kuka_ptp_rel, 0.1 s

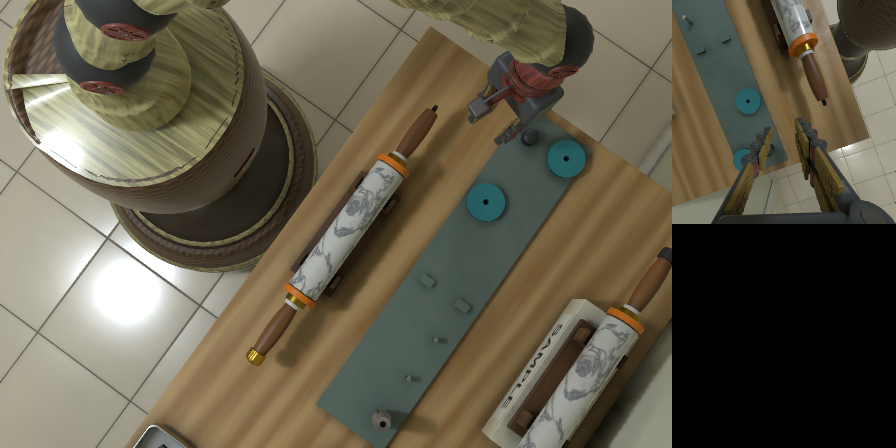R joints -32 21 18 100 -11 47 -29, 509 253 121, 0 -17 -99, -93 35 -6, 36. Torso joints 245. Base. Camera 467 -99 1352, -6 7 -100, 83 56 -1

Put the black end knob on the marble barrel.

PTP_REL {A1 1.10, A2 -0.30, A3 0.26, A4 0.10, A5 3.12, A6 -2.83, A7 -1.33}
